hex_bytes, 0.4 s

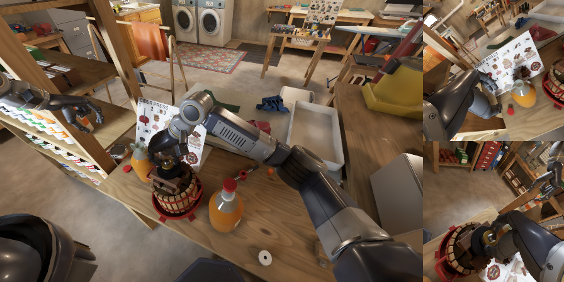R -148 437 307, 0 100 0, -100 0 2, 36, tips 15 20 124, 24 70 125, 6 71 125, -10 43 56, -22 42 50. L -413 371 418, 14 99 -3, -41 3 -91, 37, tips 15 -21 124, 24 -73 126, 6 -73 125, -10 -40 66, -21 -39 60. Base. Camera 1492, 0 74 68, 100 0 0

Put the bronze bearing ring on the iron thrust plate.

7FC802887800800800A0D7FA77B81180984C80E8028498118008008008008008008008008008008008009DD800800800800800800800800800800800800800800800800800800
